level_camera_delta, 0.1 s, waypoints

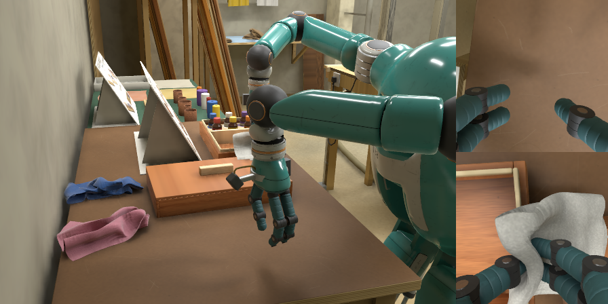R 88 409 1244, 0 100 0, 22 0 -98, 0, tips 0 -7 145, 12 5 146, -12 4 146. L 79 415 714, 5 100 -1, -45 3 89, 40, tips 0 29 145, 12 -28 146, -12 -28 146. Base. Camera 502, 0 34 94, 100 0 0

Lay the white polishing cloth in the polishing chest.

R490511540500500500500t500526484i500482490m500479489 L499500500500500500499t500500500i500500500m500500500 B500500500
